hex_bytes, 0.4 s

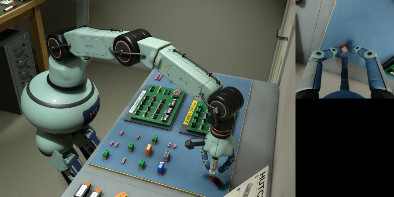R 211 769 740, 0 100 0, 36 0 93, 25, tips 0 -21 147, 18 10 147, -18 10 147. Base. Camera 1684, 0 56 83, 100 -1 0

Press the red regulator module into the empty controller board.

7FA8028127FA80C800D20800800800800800800800800800800800800
